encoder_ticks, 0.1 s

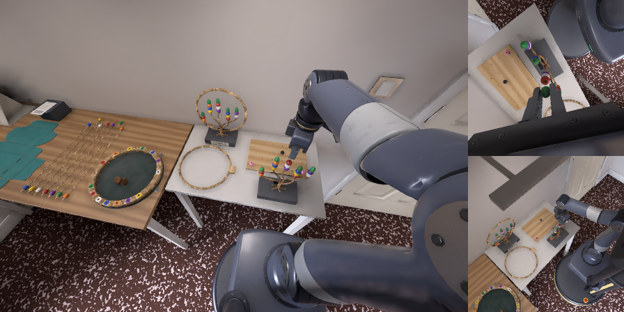R joints -8 3 100 0 78 -68, 367 45 291, -1 0 -100, -97 24 1, 16. Torso joints 498. Base. Camera 12 168 714, 58 12 -81, 20 -98 0
1956,2086,3181,2051,2930,1277,16,498,0,0,2048

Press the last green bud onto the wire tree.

1957,2087,3181,2051,2929,1277,9,498,0,0,2048
